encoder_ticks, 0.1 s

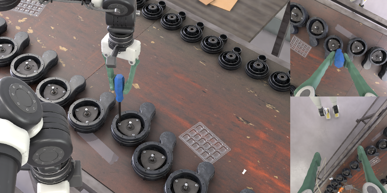R joints 156 -9 -92 87 -83 39 -172, 424 85 406, 0 0 -100, 0 100 0, 124. L joints -41 124 54 69 -78 26 161, 574 578 189, -3 -13 -99, -87 50 -5, 23. Torso joints 466. Camera 503 -343 1241, 10 64 -77, 99 -12 3
3823,1944,998,3038,1108,2493,92,124,1576,3464,2660,2832,1166,2340,3883,23,466

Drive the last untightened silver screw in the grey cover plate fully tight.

3823,1944,997,3036,1108,2494,91,124,1575,3465,2658,2831,1168,2341,3883,0,466
